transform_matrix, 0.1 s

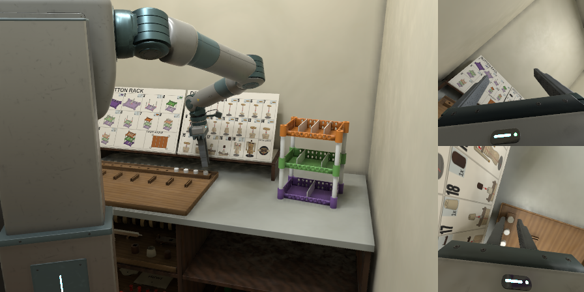R 557 -482 75, -6 -13 -99, -94 34 1, 34. L 524 67 347, 75 -56 37, -57 -25 78, 128. Base. Camera -1023 -166 624, 93 -22 -28, -23 -97 0
right matrix: -0.338 -0.939 -0.056 0.557 -0.930 0.343 -0.130 -0.482 0.141 0.008 -0.990 0.075; gripper: 0.034
left matrix: 0.342 -0.572 0.745 0.524 0.791 -0.252 -0.557 0.067 0.507 0.780 0.366 0.347; gripper: 0.128
base: 0.000 0.000 0.000

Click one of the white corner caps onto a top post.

right matrix: -0.339 -0.939 -0.049 0.557 -0.930 0.343 -0.130 -0.482 0.139 0.002 -0.990 0.068
left matrix: 0.342 -0.573 0.745 0.524 0.791 -0.252 -0.557 0.067 0.507 0.780 0.367 0.347
